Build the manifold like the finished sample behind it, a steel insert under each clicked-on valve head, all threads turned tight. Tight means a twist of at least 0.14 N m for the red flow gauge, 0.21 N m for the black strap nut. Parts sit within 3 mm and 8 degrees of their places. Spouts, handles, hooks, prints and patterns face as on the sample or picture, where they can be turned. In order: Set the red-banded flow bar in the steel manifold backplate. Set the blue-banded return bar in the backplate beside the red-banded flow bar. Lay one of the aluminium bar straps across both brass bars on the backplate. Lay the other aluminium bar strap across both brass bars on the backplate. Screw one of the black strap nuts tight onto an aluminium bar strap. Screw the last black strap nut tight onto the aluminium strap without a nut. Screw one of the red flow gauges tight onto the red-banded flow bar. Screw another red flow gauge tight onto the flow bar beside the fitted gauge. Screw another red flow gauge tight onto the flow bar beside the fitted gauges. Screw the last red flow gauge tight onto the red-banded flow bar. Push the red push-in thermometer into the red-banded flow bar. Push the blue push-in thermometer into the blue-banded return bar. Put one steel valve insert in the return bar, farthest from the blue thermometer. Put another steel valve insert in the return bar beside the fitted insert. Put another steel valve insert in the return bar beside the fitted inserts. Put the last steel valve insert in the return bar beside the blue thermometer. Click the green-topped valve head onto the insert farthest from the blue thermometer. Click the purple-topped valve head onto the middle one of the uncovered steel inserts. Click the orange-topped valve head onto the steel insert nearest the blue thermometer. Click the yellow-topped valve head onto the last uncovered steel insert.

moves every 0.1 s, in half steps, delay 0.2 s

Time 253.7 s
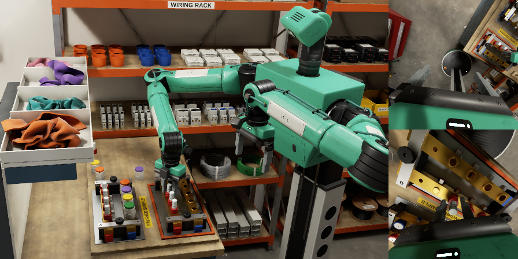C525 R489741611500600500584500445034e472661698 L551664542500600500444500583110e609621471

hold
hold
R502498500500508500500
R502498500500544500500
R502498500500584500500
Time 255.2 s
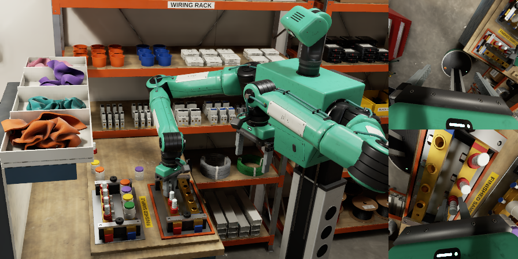C525 R489741610500600501420501441025e474670700 L551664542500600501444500583110e609621471

R502498502500608500500e504514501
R502498502500608500500
R504498503500606500500
R504498503500608500500
R504498503500608500500
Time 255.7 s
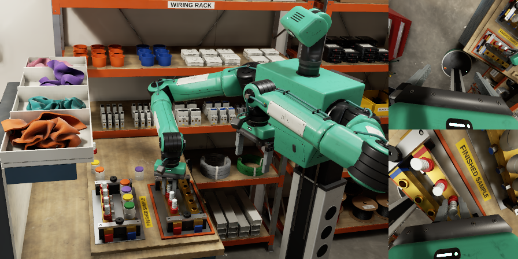C525 R489741610500600501403500526025e476674701 L551664542500600500444500583110e609621471

R504498503500610500500e506516499
R504498503498608500500
R504498503498608500500
R504498501498608500500
R504498501498610498500
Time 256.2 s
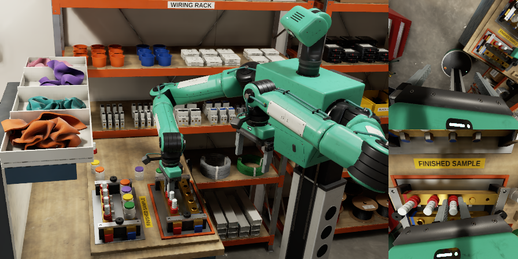C525 R489741610500600501479499598025e479680702 L551664542500600500444500583110e609621471

R504498501498608500500e508518499
R504498501498608500500
R504498501498610500500
R502498500500602500500
R502498502500568500500
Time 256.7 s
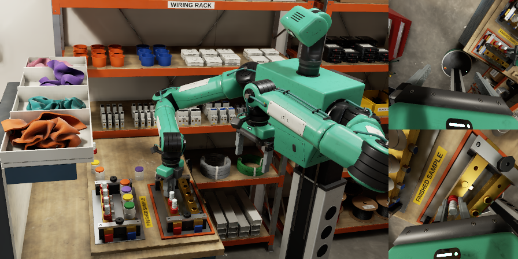C525 R489741610500600500570500571026e482686703 L551664542500600500444500583110e609621471

R502498500500528500500
hold
hold
R502498500500502500510
R502498500500502500509
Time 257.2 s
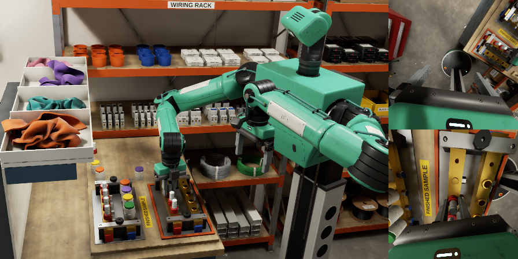C525 R489741610500600501588500547025e483688702 L551664542500600500444500583110e609621471

hold
hold
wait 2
R504480503
R502458502
R499430504498498500500
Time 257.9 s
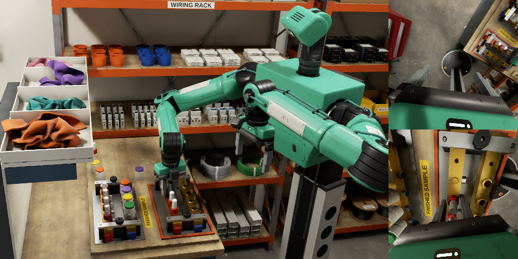C525 R490740611500600501588500547034e483688702 L551664542500600500444500583110e609621471

R495418509498496500508e483462504
R480434525500490500500
R463464543502484500500
R446490561500476500500
R434502573500472500500
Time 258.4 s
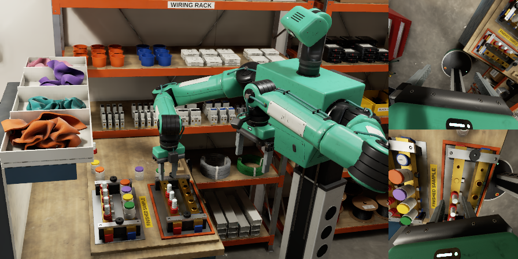C525 R486725614500600500586500551042e480680705 L551664542500600500444500583110e609621471

R432510579500472500500
R432512579500470502500
R432512577500470502500
R432512577500470502500
R432512577500470502500
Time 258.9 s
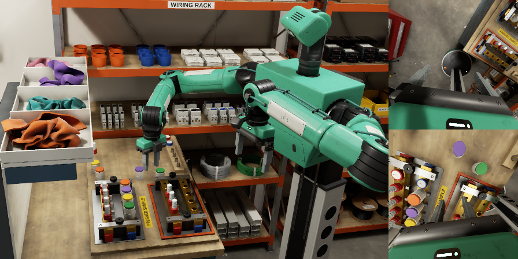C525 R467727636500600500568500573042e487668726 L551664542500600500444500583110e609621471

R432512577502470500500
R432512577502470500500
R432512577500470502500
R432510577500470502500
R434510577502470502500
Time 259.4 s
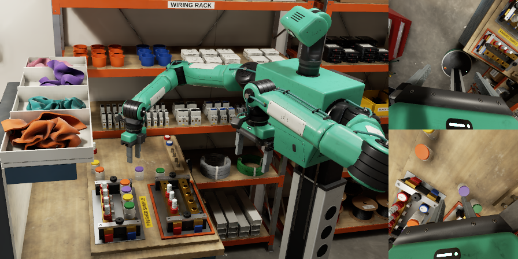C525 R448731657500600500545500589042e494661736 L551664542500600500444500583110e609622471

R434512575502470502500
R432512575500470502500
R432510577500470500500
R432510577502470500500e493498493
R432510577502470502500
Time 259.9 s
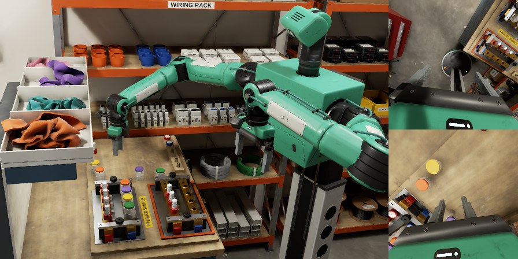C525 R429734677500600500519500598042e496658739 L551664542500600500444500583110e609622471

R432506577502470502500
R432506577500470502500
R432504575500470502500
R434502573502470502500
R439500568502472502500
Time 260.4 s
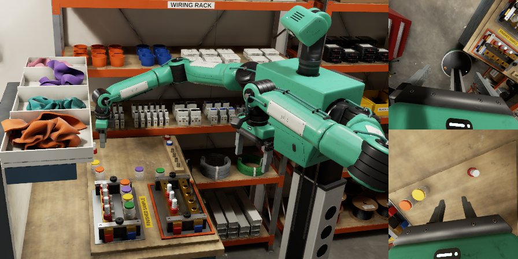C525 R410737698500600499491501600042e493660736 L551664542500600500444500583110e609621471

R453498554502478500500
R470498536502486500500
R488498514
hold
hold
